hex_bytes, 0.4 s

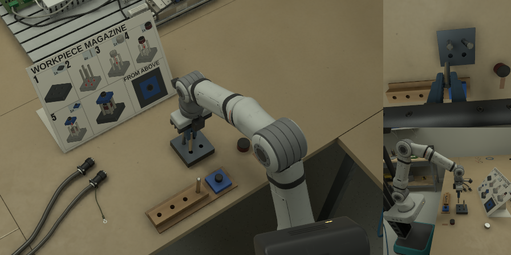R 31 1555 1001, 0 100 -1, 83 1 56, 11. Camera 1702, 2 84 55, 100 -2 0

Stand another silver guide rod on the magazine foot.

84D86083A800800800FFF
